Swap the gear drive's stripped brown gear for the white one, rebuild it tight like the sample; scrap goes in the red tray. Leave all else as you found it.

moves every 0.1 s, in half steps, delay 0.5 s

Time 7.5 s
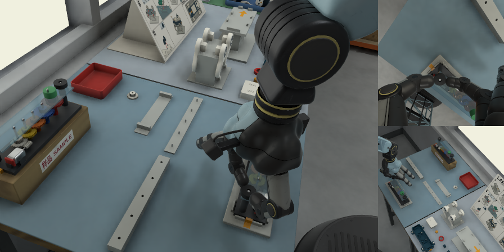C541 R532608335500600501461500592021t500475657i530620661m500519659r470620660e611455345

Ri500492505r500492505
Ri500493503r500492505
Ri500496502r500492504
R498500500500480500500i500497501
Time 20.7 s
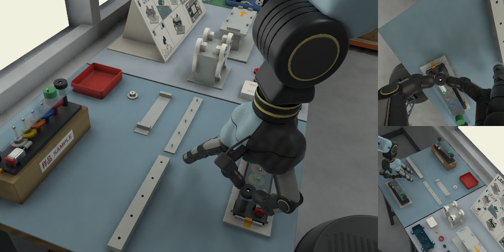C541 R532608335500600500428500570021t500476657i530614666m500520660r470613666e610455349

R500500498500404500500i500495502m500489495
R502500498500404500500i500496502
R502500498500404500500
R502500498500404500500i500496501
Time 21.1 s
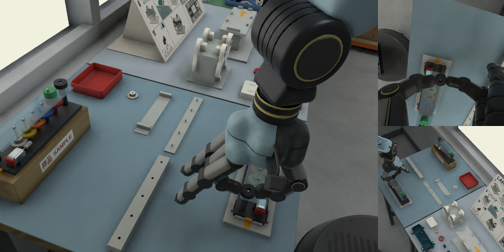C541 R532608335500600500400500505019t500477657i530605672m500519660r470604673e609455355

R502500498500404500500
R502500498500404500500
R502502500502404500500
R502502500502404500500
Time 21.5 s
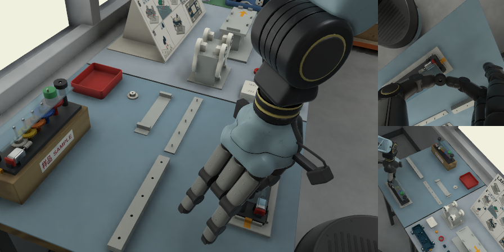C541 R532608334500600500421500439019t500477657i530599675m500519659r470602674e608456362

R502500500500404500500
R502500500500402500500
R502502500500402500500
R502502500500400498500e486520554
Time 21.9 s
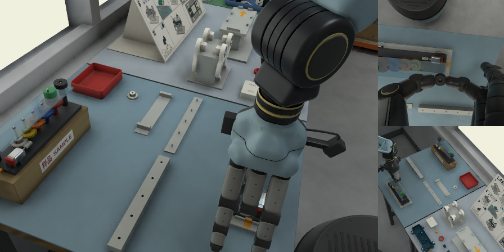C541 R532608334500600500481500402019t500477657i530594676m500519660r470602674e607457369

R502502500500400498500
R502502502500400500500
R502502500500400500500
R500502502500400500500t500506498r500506497
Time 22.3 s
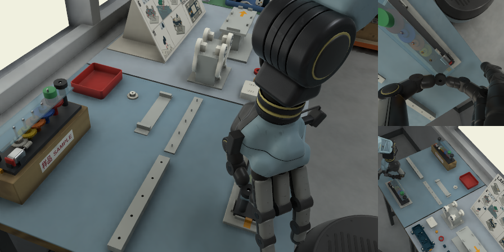C541 R532608334499600500550500413019t500477657i530595676m500519660r470602674e605459377

R500502502500428500500t500503499m500495498r500503499
R502500500500466500500t500499500m500499500r500499500
Rm500501500
R500502500t500499500
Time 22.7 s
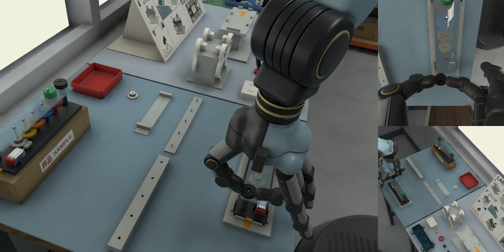C541 R532608334500600500595500470019t500477657i530595676m500519660r470602674e603463388

R500502500500530500500m500501500
R500502498500570500500t500498500i500506498m500503500r500509495
R500500498500596500500t500494501i500510495m500507500r500514492
R500498500500602500500t500493501i500518490m500507500r500518488
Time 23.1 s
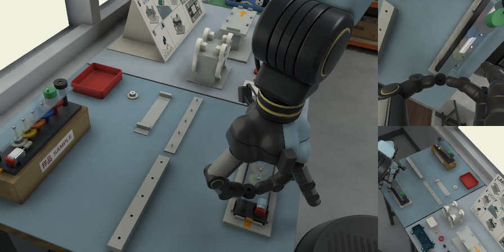C541 R533608335500600500598500522020t500476658i530595676m500519660r470604673e601467396

R500498500500602500500t500494500i500518489m500504500r500518487
R500498498500600500500t500499500i500517488
R500500498500600500500i500512491r500509493
R498500500500598500500t500502500r500505496
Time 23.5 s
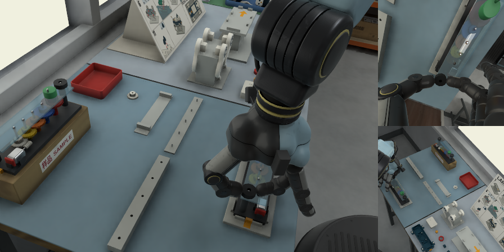C541 R532608334500600499600500498023t500475658i530596675m500521660r470597677e602465392

R498500500500598500500i500504497r500505496
R498498500500596500500
R500498500500596500500i500501499r500505496
R500498500500596500500r500504496
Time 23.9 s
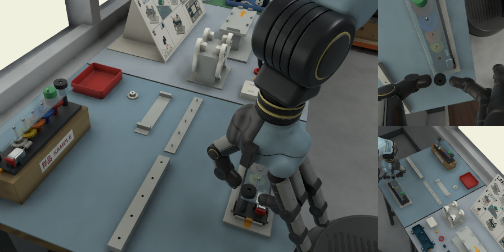C541 R532608334500600500572500430035t500469658i530616664m500527660r470615665e604460381

R498500500500596500500
R498500500500596500500i500502498r500504496
R500500502500596500500
R500498502500596500500
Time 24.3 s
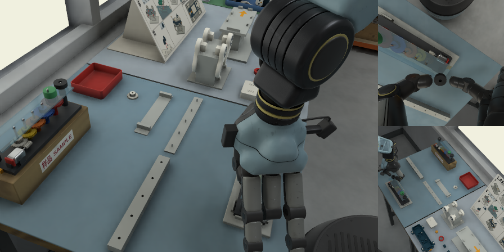C541 R532608334500600500507500400033t500471658i530624657m500527660r470620661e606457372

R500498502500596500500
R500500500500596500500
R500500500500596500500r500505496
R500500500500596500500
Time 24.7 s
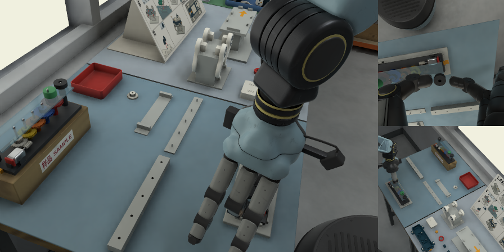C541 R532608334500600500440500420033t500471658i530623659m500527660r470621661e607456364

R500500502500596502500r500503497
R500500502500596502500
R502500500500594500500t500502500i500502498m500498500
R500500500500586500500t500505500m500495500
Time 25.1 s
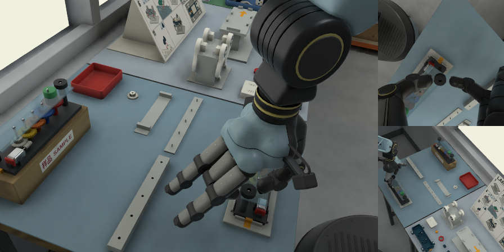C541 R532608334500600500402500480033t500471658i530623659m500527660r470621660e609455357

R500500502500578500500t500508500
R500498502500568500500t500504500m500495500e503500494
R500500500500542500500t500498500m500495500
R500500502500516500500t500498500m500499500
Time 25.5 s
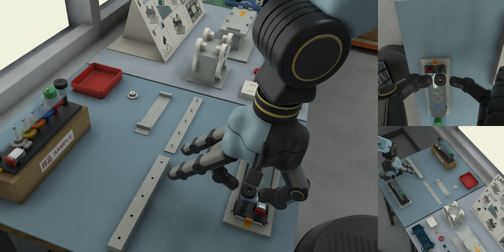C541 R532608335500600500413500549033t500471658i530623659m500527660r470625657e610455351

Rt500501498i500501499m500496497r500497503
Rt500505497i500497503m500492495r500493506
R500500500500492500500t500507497i500493506m500490495r500493506
R500498498500460500500i500491507r500492506
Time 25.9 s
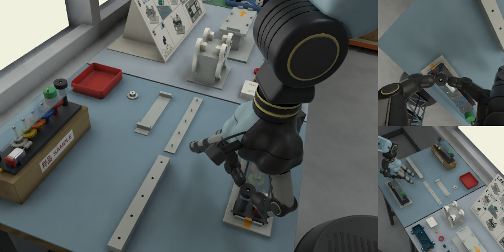C541 R532608335500600500455500589024t500476658i530622659m500523660r470625656e611455347

R500498498500424500500t500507497i500491507m500490496r500492506
R500498500500406500500i500493505r500492506
R500500500500402500500i500495503m500489496r500492505
R500500498500404500500r500492505
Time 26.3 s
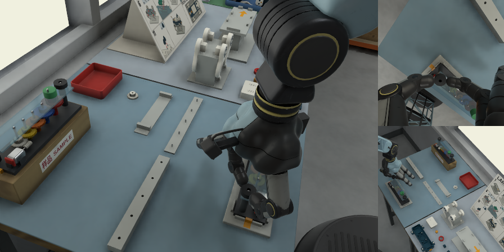C541 R532608335501600500462500592022t500475657i530621660m500520659r470623659e611455347

R500498498500404500500i500496502r500492505
R500498498500404500500i500494503r500492505
R500500500500404500500i500493504r500492504
R500500500500404500500t500507497i500493504
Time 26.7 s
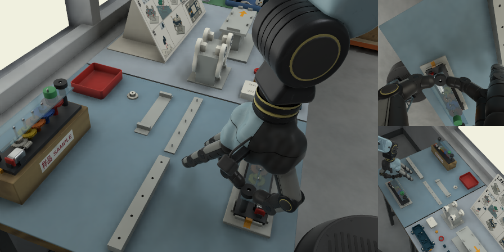C541 R532608335501600500425500566021t500476657i530611668m500520659r470613666e610455351

R500500498500404500500i500494503r500496502
R500500498500404500500r500496502e492504537
R500500498500404500500
R500500500500404500500i500497501
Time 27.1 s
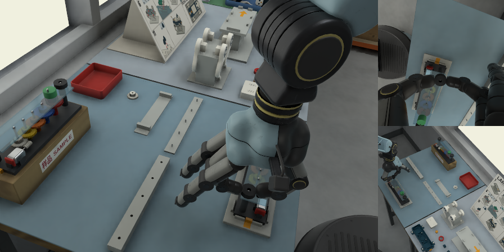C541 R532608334500600500400500500020t500476657i530605671m500519660r470603672e609455356

R502500498500404500500
R502500500500404500500
R502500500500404500500
R502500500502404500500
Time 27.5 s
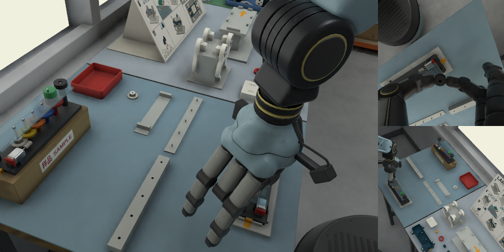C541 R532608334500600500425500434020t500476657i530598675m500519660r470597676e608456363

R502500500502404500500
R502502500500402500500
R502502500500402500500
R502500500500400500500e486522556
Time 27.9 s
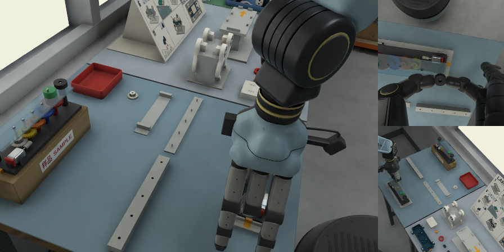C541 R532608334499600500486500401020t500476657i530595676m500519660r470595677e607457371

R500500500500400498500
R500502502500400498500
R500502500500400500500
R500502500500406500500t500505498m500492497
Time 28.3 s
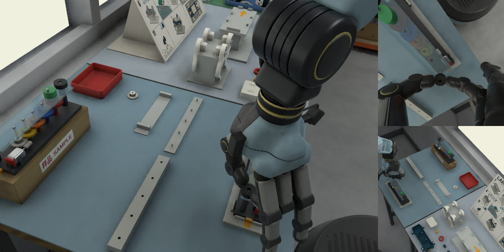C541 R532608334499600500555500416020t500476657i530595676m500519660r470595677e605459379

R500502500500438500500t500502499m500497499
R500502500500474500500t500499500m500500501
Rm500501500
R500502500500508500500t500499500
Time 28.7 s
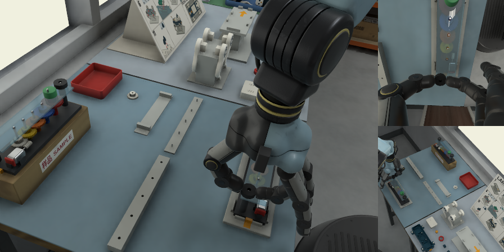C541 R533608334500600500597500475020t500476657i530595676m500519660r470595677e602464391

R502502500500544500500t500499500m500501499
R502500498500580500500t500497500m500502500
R502498498500598500500t500494501i500510495m500506500r500510495
R500498500500602500500t500494500i500517491r500517491
